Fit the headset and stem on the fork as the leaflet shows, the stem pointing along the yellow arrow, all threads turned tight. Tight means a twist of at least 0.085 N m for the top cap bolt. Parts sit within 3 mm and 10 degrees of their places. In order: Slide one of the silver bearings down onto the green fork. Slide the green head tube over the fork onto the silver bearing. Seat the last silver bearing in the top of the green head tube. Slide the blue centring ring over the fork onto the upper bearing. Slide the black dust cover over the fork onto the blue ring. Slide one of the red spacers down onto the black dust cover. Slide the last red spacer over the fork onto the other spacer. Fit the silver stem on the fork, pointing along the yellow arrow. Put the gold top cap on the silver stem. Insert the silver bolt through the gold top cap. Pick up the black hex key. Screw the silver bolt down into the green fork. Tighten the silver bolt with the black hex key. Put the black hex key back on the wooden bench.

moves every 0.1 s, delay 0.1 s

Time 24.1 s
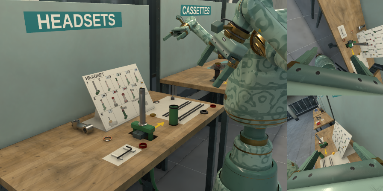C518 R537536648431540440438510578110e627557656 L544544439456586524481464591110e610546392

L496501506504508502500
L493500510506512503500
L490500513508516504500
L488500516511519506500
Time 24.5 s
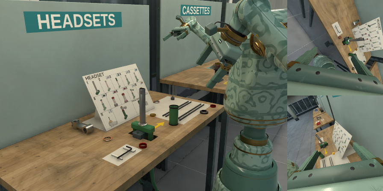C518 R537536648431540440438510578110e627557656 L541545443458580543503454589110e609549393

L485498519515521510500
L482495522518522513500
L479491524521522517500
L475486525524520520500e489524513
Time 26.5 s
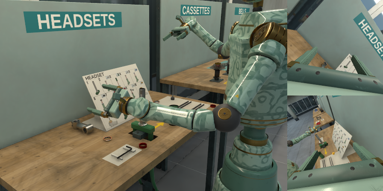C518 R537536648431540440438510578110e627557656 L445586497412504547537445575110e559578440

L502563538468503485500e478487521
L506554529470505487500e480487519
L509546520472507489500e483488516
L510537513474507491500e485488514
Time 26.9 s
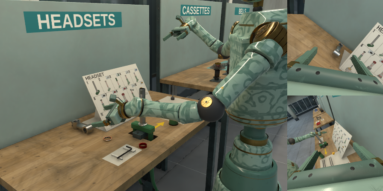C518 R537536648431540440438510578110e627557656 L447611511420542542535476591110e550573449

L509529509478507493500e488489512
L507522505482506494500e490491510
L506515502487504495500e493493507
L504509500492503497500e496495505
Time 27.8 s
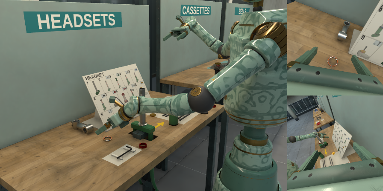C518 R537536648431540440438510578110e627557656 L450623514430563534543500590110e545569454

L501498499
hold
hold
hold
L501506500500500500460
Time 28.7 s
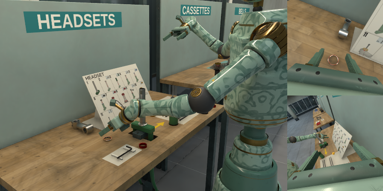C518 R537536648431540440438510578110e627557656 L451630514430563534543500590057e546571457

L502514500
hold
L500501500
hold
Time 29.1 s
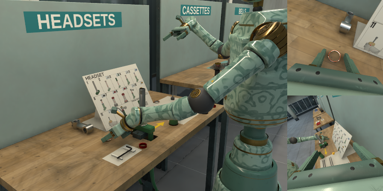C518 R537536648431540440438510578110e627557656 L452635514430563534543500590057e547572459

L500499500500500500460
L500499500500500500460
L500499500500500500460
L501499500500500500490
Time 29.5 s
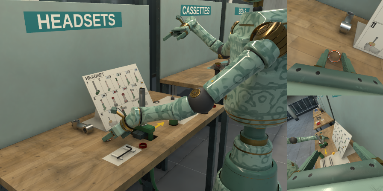C518 R537536648431540440438510578110e627557656 L452635514430563534543500590040e546572459

L501500500500500500490
L500500500500500500490
hold
hold
hold
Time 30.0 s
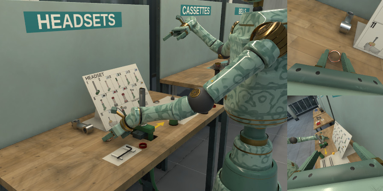C518 R537536648431540440438510578110e627557656 L452635514430563534543500590040e546572460

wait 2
L501492499
L502482499
L505468496500501500500
L510457494500502500500
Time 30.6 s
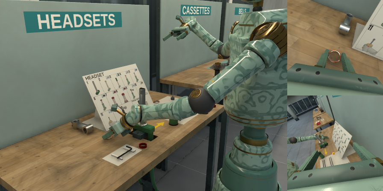C518 R537536648431540439438510578110e627557656 L453630513430563534543500590040e547571453

L515452492500503500500
L518451491501504500500
L521451493501504499500e503488467
L522452495500504499500
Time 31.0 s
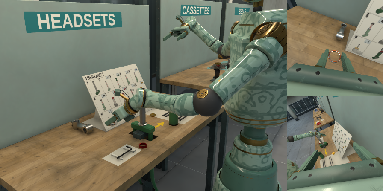C518 R537536648431540439438510578110e627557656 L459609510431563537547500588040e548566437

L524452498500504500500
L526453501500505500500
L529455505500505500500
L532458510500505499500
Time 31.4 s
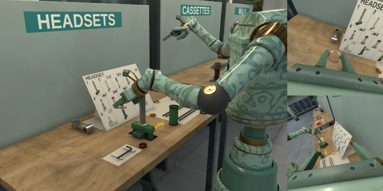C518 R537536648431540439438510578110e627557656 L470588510434563541553500585040e549559428

L535463516500505499500
L537470521500504500500
L535479525500504500500
L530488525500504500500
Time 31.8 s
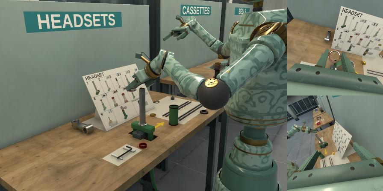C518 R537536648431540439438510578110e627557656 L486574518437563545558501581040e546556429

L521498518
L511505510501501499500
L504505504
hold
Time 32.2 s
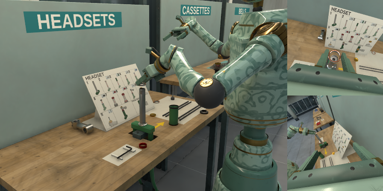C518 R537536648431540440438510578110e627557656 L493573525439563547561500579040e546557432

hold
hold
L501503499
L501507499
L501510499
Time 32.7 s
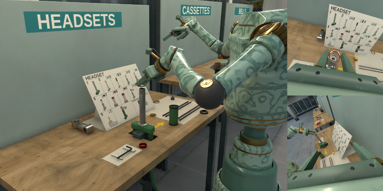C518 R537536648431540440438510578110e627557656 L493575525439563548561499579040e546558431

L501513499
L501520499
L501529499499500501500
L500538500e514519501
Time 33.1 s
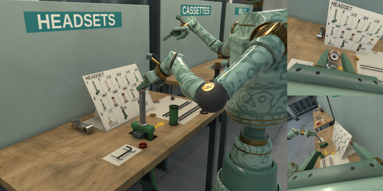C518 R537536648431540440438510578110e627557656 L493582525439563547561500579040e549562431

L500544500e515521502
L501546500e515519501
L501547499e514518502
L501546499
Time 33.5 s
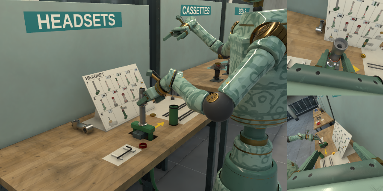C518 R537536648431540440438510578110e627557656 L493602525438563547561500579040e555571432

L501542500
L500530500
L500518499
L501511499
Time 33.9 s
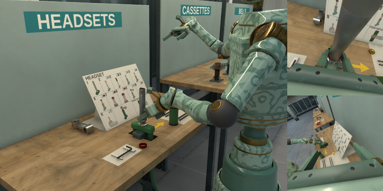C518 R537536648431540440438510578110e627557656 L493618525438563547561500579040e559575434

L501507499
L501504500
hold
hold
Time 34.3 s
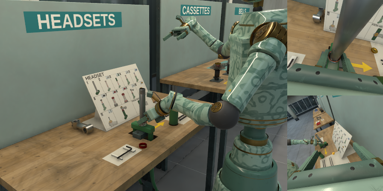C518 R537536648431540440438510578110e627557656 L493620525438562547561500579040e559576435

L500500500500500500500
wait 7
L500500500500500500517
hold
hold
hold
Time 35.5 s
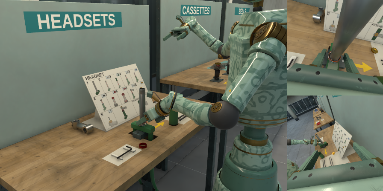C518 R537536648431540440438510578110e627557656 L493620525438562547561500579057e559576435

L501498499
L505493496
L511487492500500499515
L521479486
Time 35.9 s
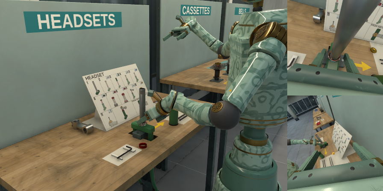C518 R537536648431540440438510578110e627557656 L496617523438563547561500579072e560575432

L530475488499501500500
L535479508499503499500
L536485529498506498500
L535490540497507497500
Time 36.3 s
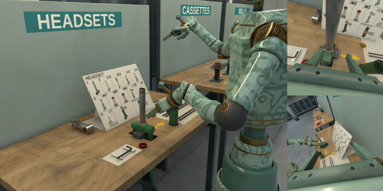C518 R537536648431540440438510578110e627557656 L512608529443565549566500575072e561575430

L535492542498506497500
L535491541498506498500
L535492541497507498500
L534495541497507497500e500512541
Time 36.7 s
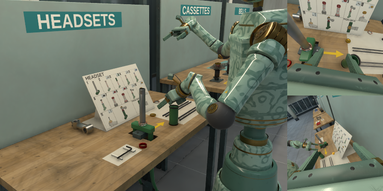C518 R537536648431540440438510578110e627557656 L525605545449569552572501570072e558580446

L531500537498506497500e504511537
L520507523499504499500e505508522
L510511510
L503508503
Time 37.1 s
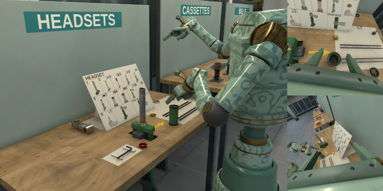C518 R537536648431540440438510578110e627557656 L533607557454571553576501565072e560584457

hold
hold
hold
L500508498
L499517498
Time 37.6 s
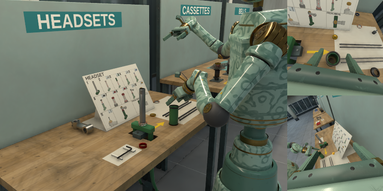C518 R537536648431540440438510578110e627557656 L534609557454571554576500565072e560584457

L500526498
L500530499
L501525500
L500517500
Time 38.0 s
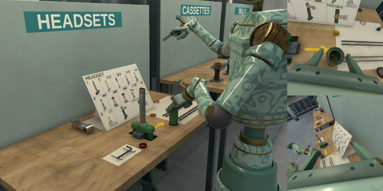C518 R537536648431540440438510578110e627557656 L533621557454571553576500565072e563586455

L501508499
hold
hold
L500500500500500499460
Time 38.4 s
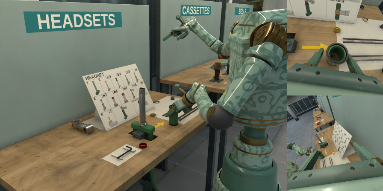C518 R537536648431540440438510578110e627557656 L533623556454571553576500565072e563586455

L500500500500500499460
L500499500500500500460
L500499500500500501490
L500499500500500500490
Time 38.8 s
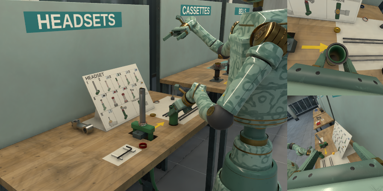C518 R537536648431540440438510578110e627557656 L533623556454571553576500565046e563586455

L501499500500500500490
hold
hold
L500499500
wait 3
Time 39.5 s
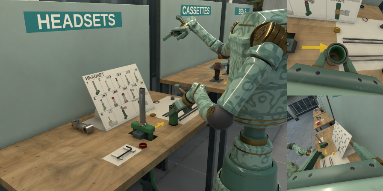C518 R537536648431540440438510578110e627557656 L533623557454571553576500565046e563586455

hold
R499499498500500501500
R495498497500499504500e499502499
R492497495500498507500e499502499
R489497493500498509500e499502499
R486496491499498511500e499504498
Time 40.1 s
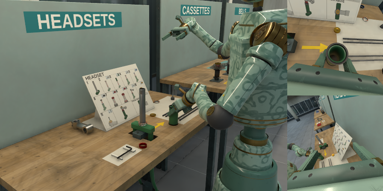C518 R534535646430535438436505576110e626558655 L533623557454571553576500565046e563586455

R483493489498498513500e498505498
R481491488497499516500e497506497
R479490489496500517500e497507496
R478489490495502518500e497507496
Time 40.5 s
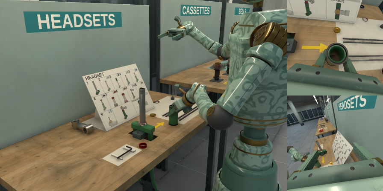C518 R526532641425517436434495575110e625560654 L533623557454571553576500565046e563586455

R476488492493505519500e497509495
R476488495491507518500e497510494
R475490499489510517500e496509494
R475495505487513514500e497510494
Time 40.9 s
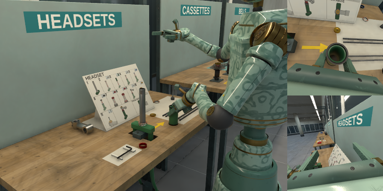C518 R515527638419489442443488581110e623563652 L533623557454571553576500565046e563586455

R475501510486516511500e497510494
R474509514486519507500e496510493
R474519517486521502500e496510493
R476530518487521496500e496510493
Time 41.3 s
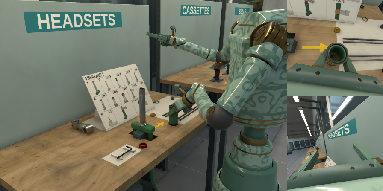C518 R504530643410469469467500594110e622567649 L533623557454571553576500565046e563586455

R479542518487521491500e497510493
R482552515488521487500e497509493
R486562510491520482500e497508493
R491570505493517478500e497507494
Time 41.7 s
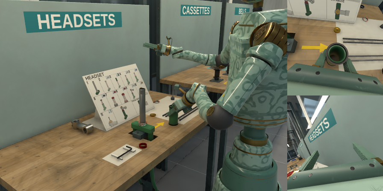C518 R494554650401486507504520598110e620572646 L533623557454571553576500565046e563586455

R498573499494515475500e497506494
R504574494495512473500e497506495
R511573491496509472500e497505496
R517571491497507472500e498504496
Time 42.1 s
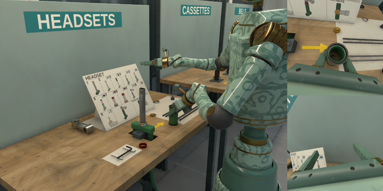C518 R495583648405520523527520594110e619575643 L533623557454571553576500565046e563586455

R521566491497506473500e498503497
R525560492497504474500e498503497
R525558494498503475500e498504497
R524544495498502479500e499501498
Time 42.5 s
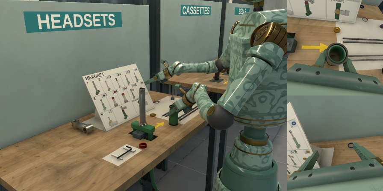C518 R505611645422556529540509591110e619577641 L533623557454571553576500565046e563586455

R524534495498502483500e499501499
R519524496498501487500e499501499
R513516497498500491500
R506507499499500495500
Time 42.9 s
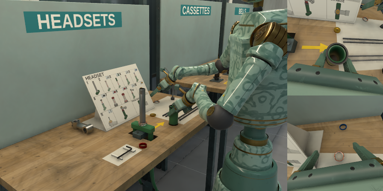C518 R514625643438573529543501590110e619577641 L533623557454571553576500565046e563586455

R502502500
hold
hold
hold
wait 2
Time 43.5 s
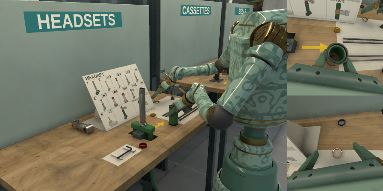C518 R515626643440575528543500590110e619577641 L533623557454571553576500565046e563586455

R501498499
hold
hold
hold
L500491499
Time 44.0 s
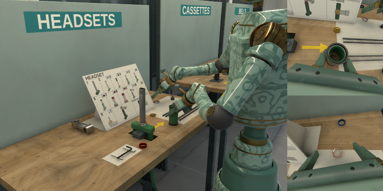C518 R515626643440575528543500590110e619577641 L533623557454571553576500565046e563586455

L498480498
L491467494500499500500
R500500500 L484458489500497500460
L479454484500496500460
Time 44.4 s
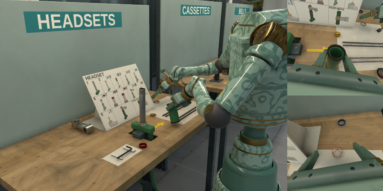C518 R515626643440575528543500590110e619577641 L530610554453571552575500567050e559583454

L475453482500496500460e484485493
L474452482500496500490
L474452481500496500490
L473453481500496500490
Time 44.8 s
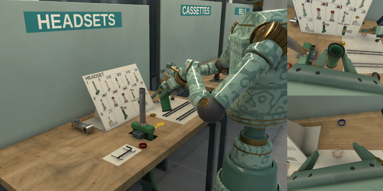C518 R515626643440575528543500590110e619577641 L519590545451571550571500571046e551575450

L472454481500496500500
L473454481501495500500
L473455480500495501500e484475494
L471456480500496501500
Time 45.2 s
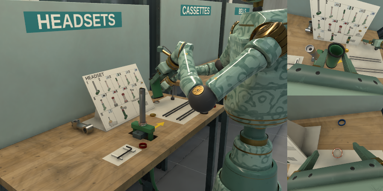C518 R515626643440575528543500590110e619577641 L507570536447571546566500575046e543563447

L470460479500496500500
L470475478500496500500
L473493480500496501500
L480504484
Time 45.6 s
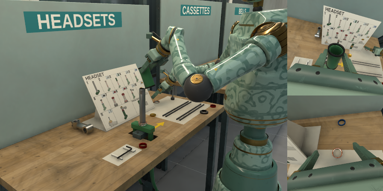C518 R515626643440575528543500590110e619577641 L495559527445571544562499579047e540555442

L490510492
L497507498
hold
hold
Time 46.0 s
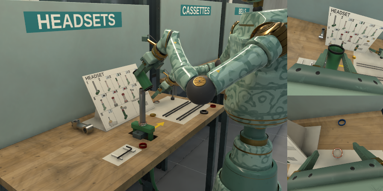C518 R515626643440575528543500590110e619577641 L492562525444571543561501579046e541557440

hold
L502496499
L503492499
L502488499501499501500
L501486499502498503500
